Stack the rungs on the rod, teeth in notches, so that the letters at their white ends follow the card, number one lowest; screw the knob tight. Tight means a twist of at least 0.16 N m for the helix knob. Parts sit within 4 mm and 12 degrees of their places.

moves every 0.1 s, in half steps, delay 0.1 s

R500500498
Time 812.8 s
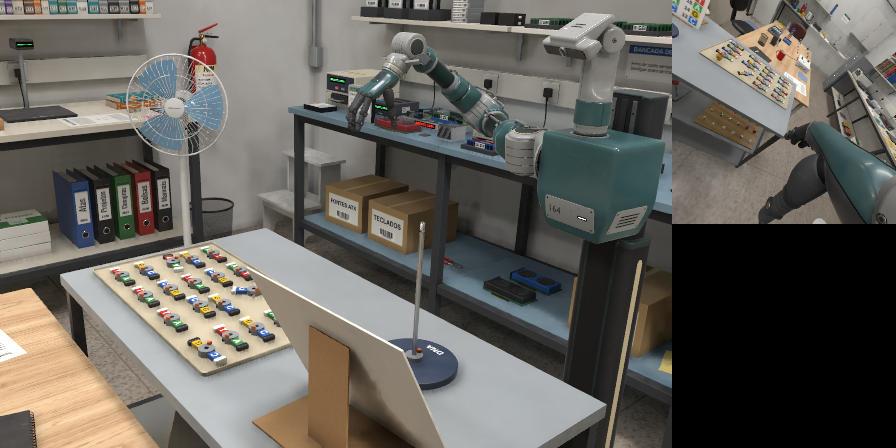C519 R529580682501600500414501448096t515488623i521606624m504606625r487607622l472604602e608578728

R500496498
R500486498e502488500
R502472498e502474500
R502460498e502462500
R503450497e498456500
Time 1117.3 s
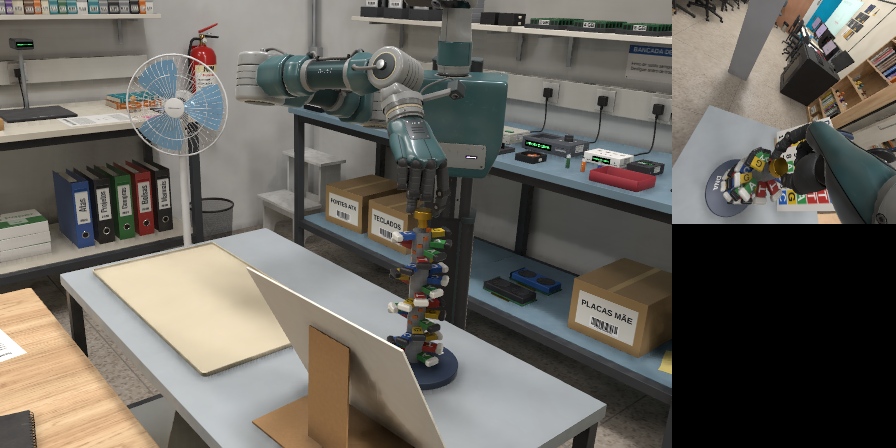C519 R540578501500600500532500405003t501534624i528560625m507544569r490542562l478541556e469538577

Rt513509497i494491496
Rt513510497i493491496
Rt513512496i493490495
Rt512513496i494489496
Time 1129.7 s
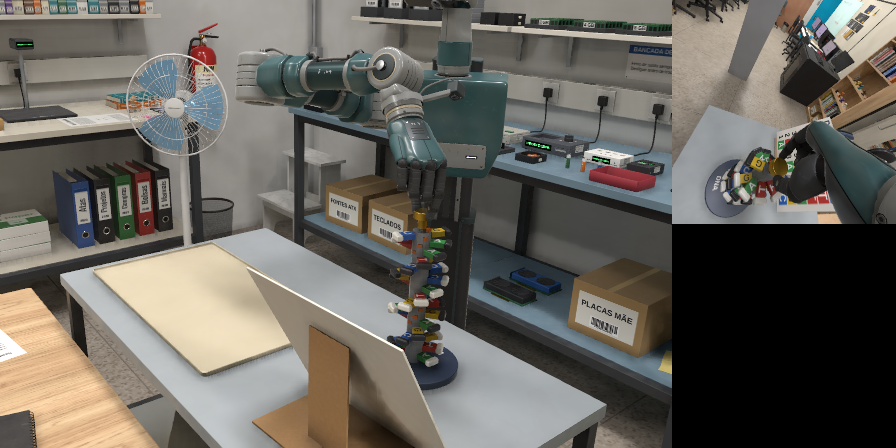C519 R540578501500600500532500405012t513528624i516566625m507544569r490542562l478541556e469538577

Rt501496499i499504500
Rt497497500i503503500
Rt491500500i510500500
Rt485505500i514495500
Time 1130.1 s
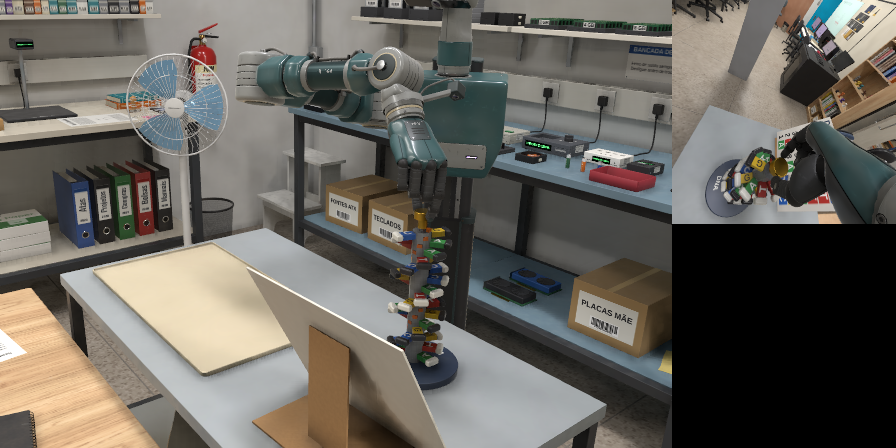C519 R540578501500600500532500405019t512524624i517571625m507544569r490542562l478541556e469538577

Rt486508500i513492500
Rt493509500i506492499
Rt503511499i499490498
Rt510513499i494487497
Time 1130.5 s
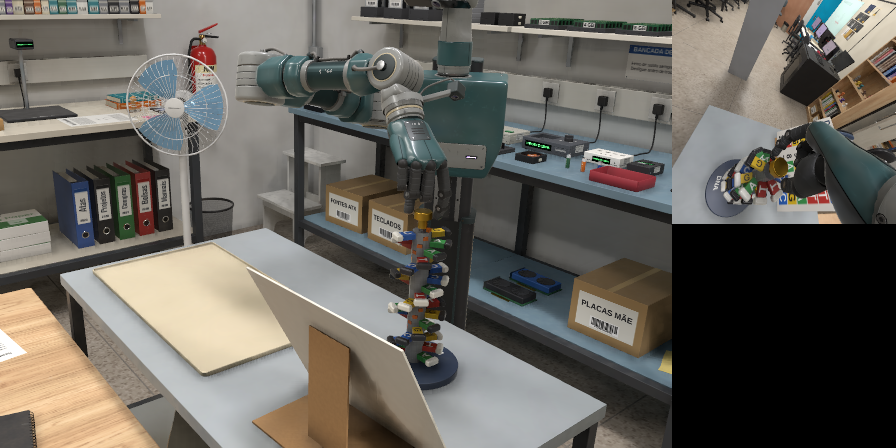C519 R540578501500600500532500405006t498533624i531562625m507544569r490542562l478541556e469538577

Rt511512498i493488496
Rt512508499i494491497
Ri494491497
Rt513508498i494491496
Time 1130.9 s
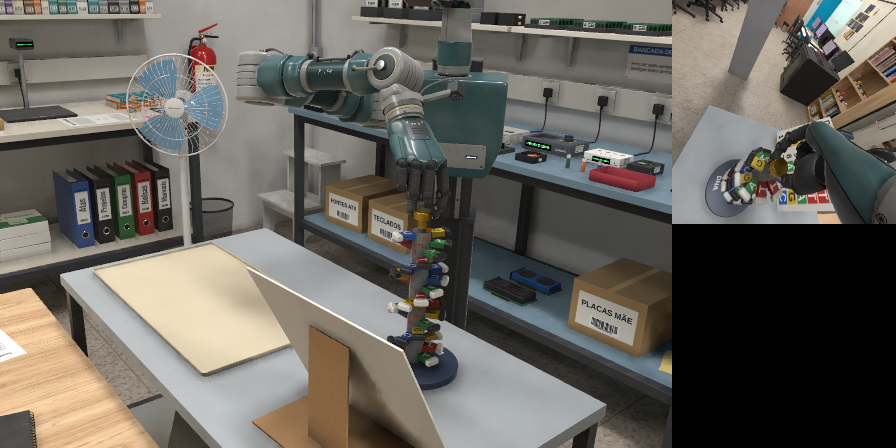C519 R540578501500600500532500405004t501534624i528560625m507544569r490542562l478541556e469538577

Rt513509497i493491496
Rt513511497i493490496
Rt513512496i494489496
Rt512514496i495488496
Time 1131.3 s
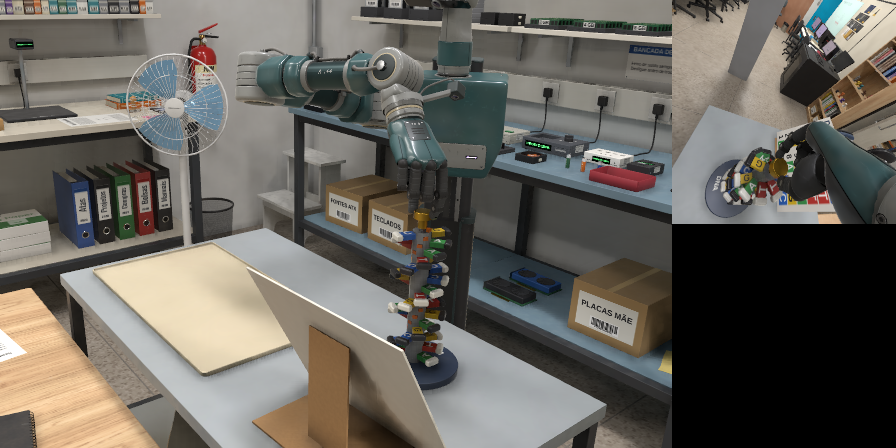C519 R540578501500600500532500405010t507529624i521564625m507544569r490542562l478541556e469538577

Rt511515496
Rt509515495
Rt502498499i498503499
Rt501495499i499505499
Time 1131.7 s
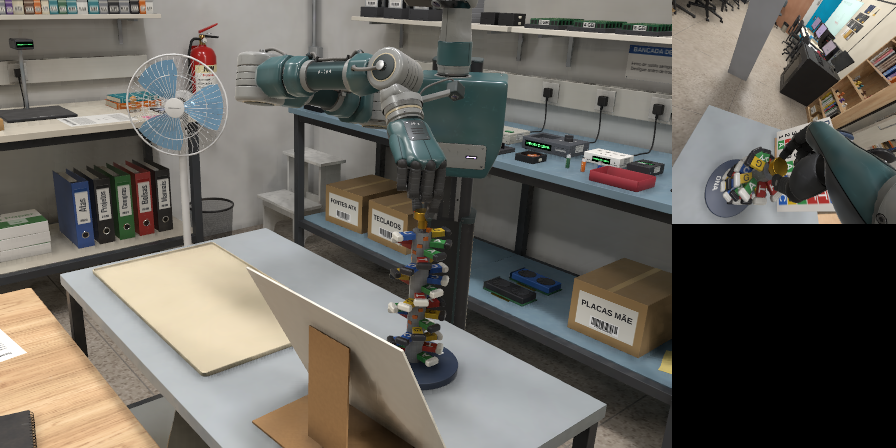C519 R540578500500600500532500405012t515528624i516566625m507544569r490542562l478541556e469538577

Rt498496500i501504500
Rt493499500i507501500
Rt487503500i513497500
Rt485507500i514493500
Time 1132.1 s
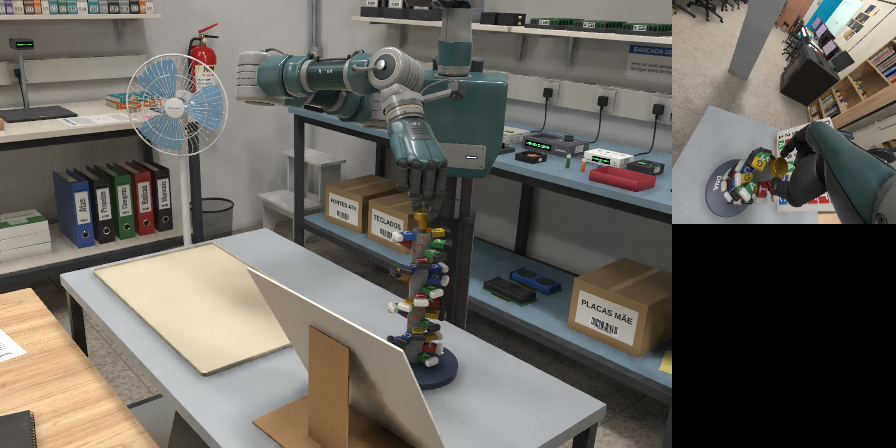C519 R540578501500600500532500405018t510524624i520570625m507544569r490542562l478541556e469538577

Rt490508500i510492500
Rt499510500i502491499
Rt507512499i495488498
Rt510513498i492487496
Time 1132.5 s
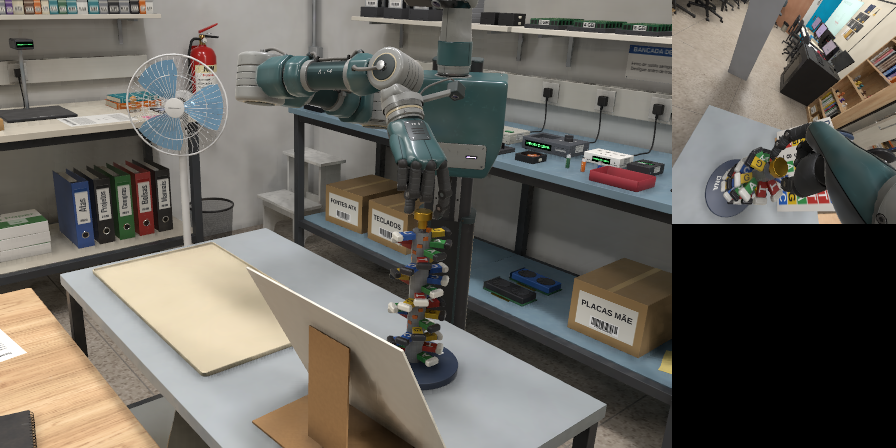C519 R540578501500600500532500405003t499534624i531560624m507544569r490542562l478541556e469538577

Rt512509499i494491497
Rt512508499i494491497
Ri494492497
Rt512509497i493491496
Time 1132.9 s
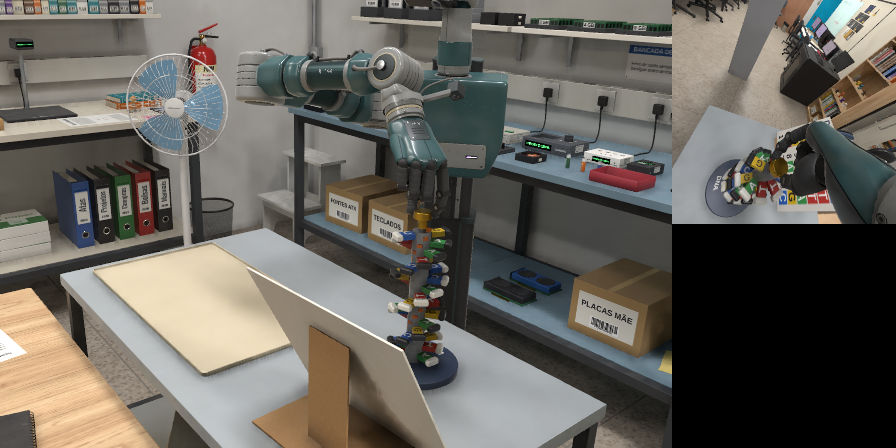C519 R540578501500600500532500405005t502533624i528560625m507544569r490542562l478541556e469538577

Rt513511497i493491496
Rt513512496i494490495
Rt513513496i495489496
Ri496488496
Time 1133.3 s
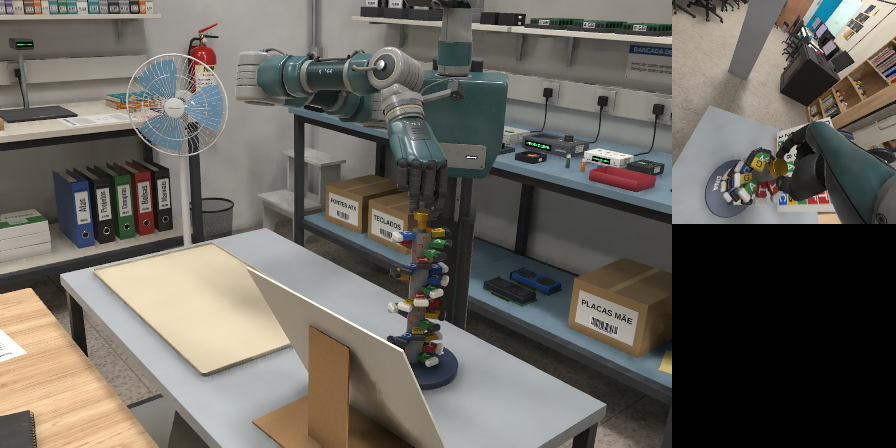C519 R540578501500600500532500405011t509529624i521565625m507544569r490542562l478541556e469538577

Rt509515495i497487496
Rt502499499i497501500
Rt501496499i499504500
Rt500496500i500505500
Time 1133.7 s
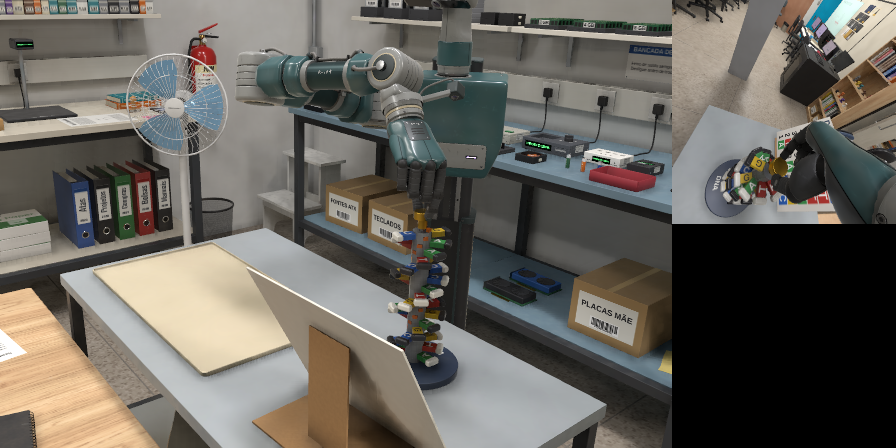C519 R540578501500600500532500405014t515527624i515567625m507544569r490542562l478541556e469538577

Rt496498500i505503500
Rt489501500i511499500
Rt484506500i514494500
Rt486508500i512492500
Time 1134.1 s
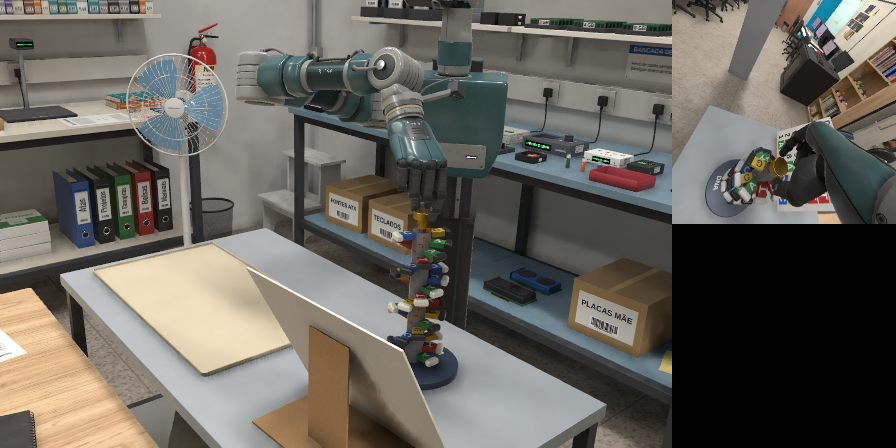C519 R540578501500600500532500405017t507525624i524570625m507544569r490542562l478541556e469538577

Rt495509500i505492499
Rt505511499i497489498
Rt511513498i493487496
Rt513509499i494490497
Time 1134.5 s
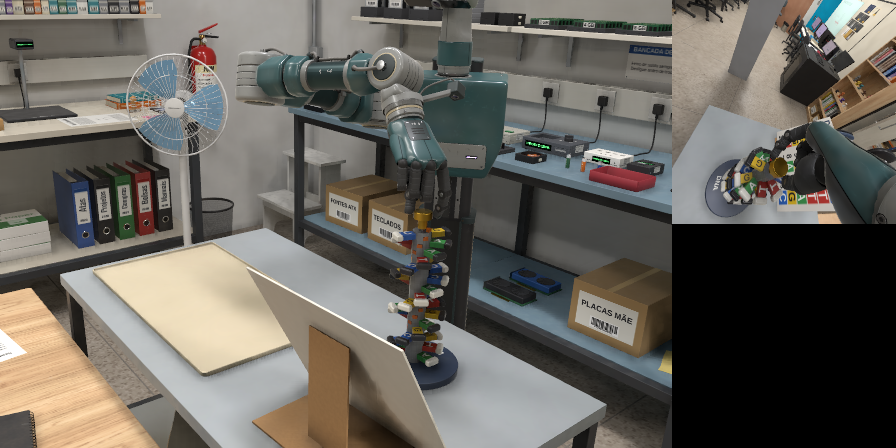C519 R540578501500600500532500405002t499535624i530559624m507544569r490542562l478541556e469538577

Ri494491497
R504500501t512508499i494491497
Rt512509498i494491496
Rt513510497i494491496
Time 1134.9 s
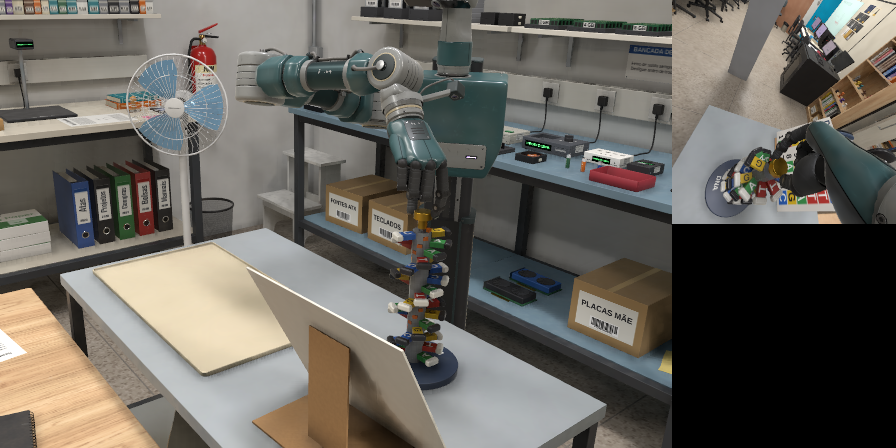C519 R540578501500600500532500405005t502533624i527561625m507544569r490542562l478541556e469538577

Rt513511497i493490496
R503500503t513512496i493490496
Rt513513496
Ri497487496
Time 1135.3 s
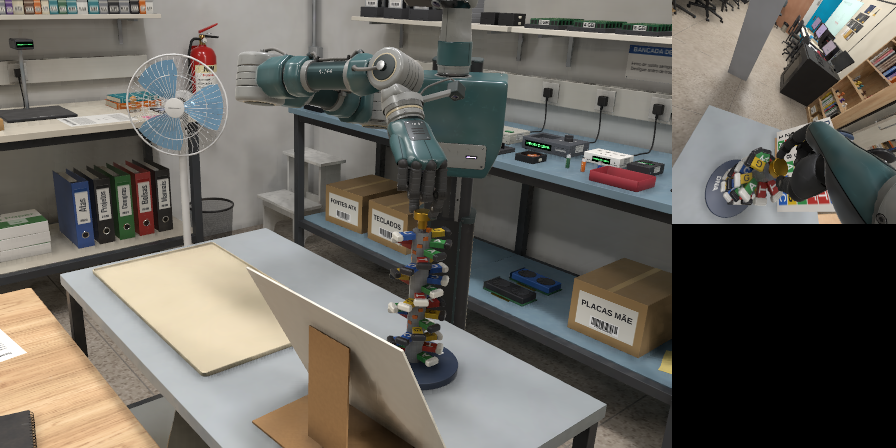C519 R540578501500600500532500405011t509529624i519565625m507544569r490542562l478541556e469538577

Rt505500500i497501500
Rt502497499i498503500
Rt501496499i499505500
Rt498497500i502503500
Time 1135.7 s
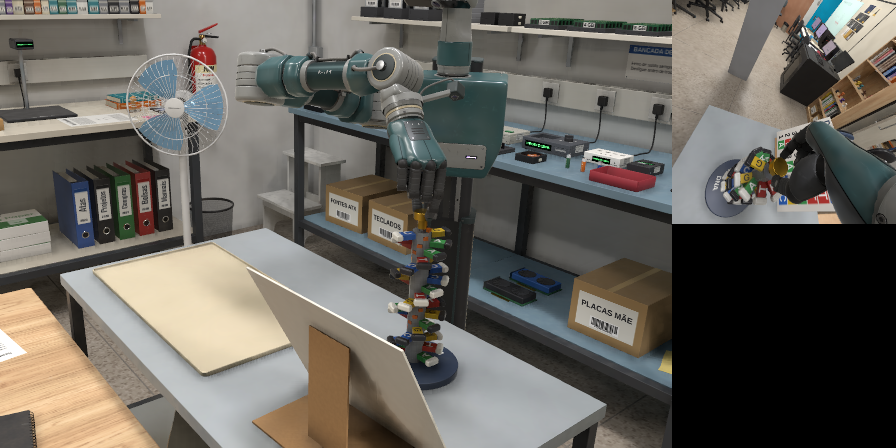C519 R540578501500600500532500405016t514526624i515569625m507544569r490542562l478541556e469538577

Rt492499500i508500500
Rt486504500i513496500
Rt485508500i514493500
Rt491509500i508492500
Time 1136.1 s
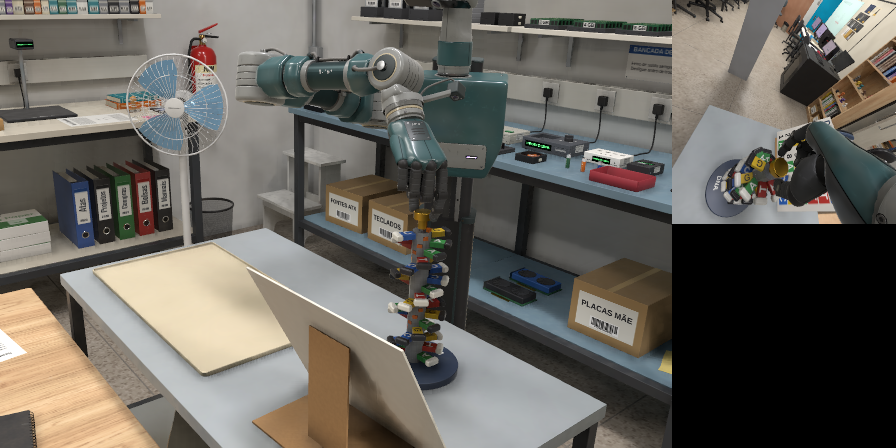C519 R540578501500600500532500405015t503526624i526568625m507544569r490542562l478541556e469538577

Rt501510499i500490498
Rt509513499i494487497
Rt511513498i493487496
Rt512508499i494491497
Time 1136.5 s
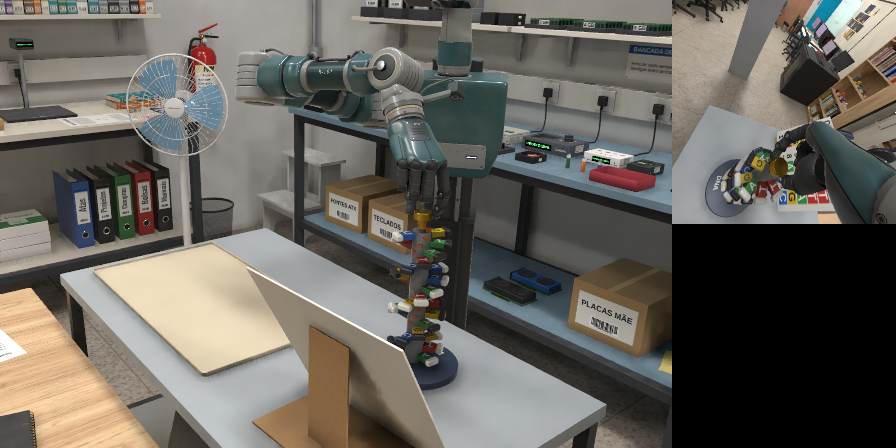C519 R540578501500600500532500405002t500535624i529559625m507544569r490542562l478541556e469538577

Rt512508499
Rt513508498i494491496
Rt513509498i494491496
Rt513510497i493490496
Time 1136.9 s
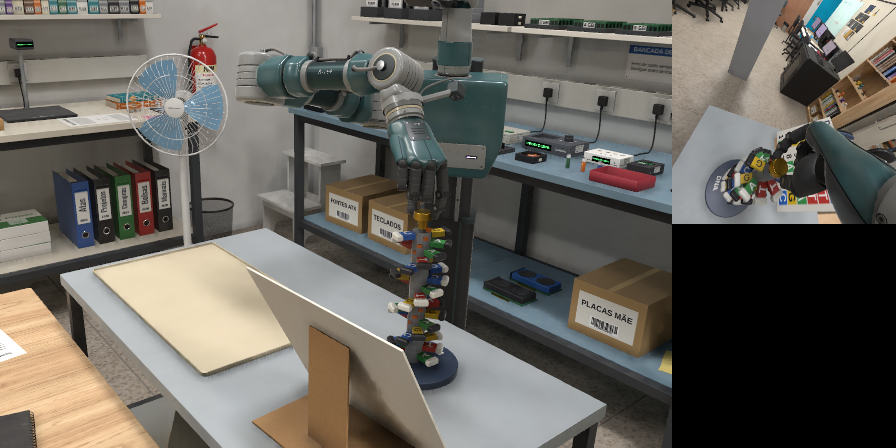C519 R540578501500600500532500405006t503532624i526562625m507544569r490542562l478541556e469538577

Rt513512496
Rt513513496i495488496
Ri496488496
Rt510515496
